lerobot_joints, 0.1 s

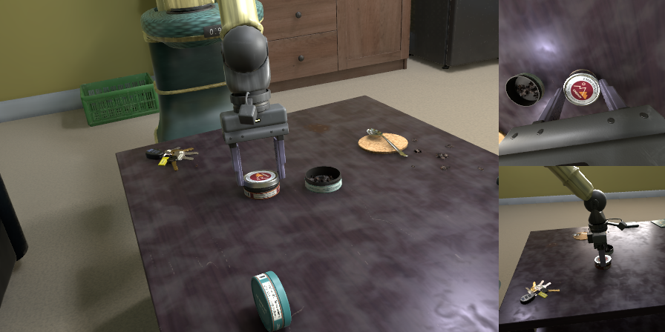R joints -6 71 -11 67 15 37 -4, 703 3 34, 12 -1 -99, -7 -100 0, 65. Torso joints 358. Camera 1437 -159 419, -88 17 -44, 24 96 -11
{"j1.pos": -5.8, "j2.pos": 70.7, "j3.pos": -10.5, "j4.pos": 67.0, "j5.pos": 15.0, "j6.pos": 36.7, "j7.pos": -4.5, "grip.pos": 59, "t1.pos": 357.7}

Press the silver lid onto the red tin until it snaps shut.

{"j1.pos": -5.9, "j2.pos": 71.5, "j3.pos": -10.9, "j4.pos": 65.2, "j5.pos": 14.8, "j6.pos": 38.4, "j7.pos": -4.0, "grip.pos": 50, "t1.pos": 357.6}
